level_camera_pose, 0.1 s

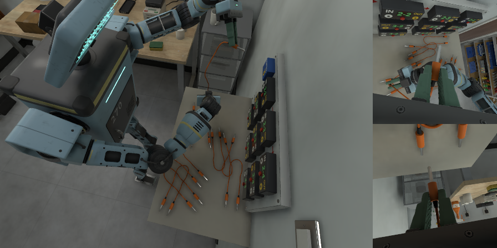R 114 779 589, 4 66 75, -100 2 4, 13. L 166 415 550, 21 75 -62, -56 -43 -71, 12. Base. Camera 896, 0 88 47, 100 0 0
R528695397504566575400502504013 L541604388521575438444457429012 B500500500

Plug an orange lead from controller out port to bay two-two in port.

R530690396510569572401515500000 L544609392522572434452449429000
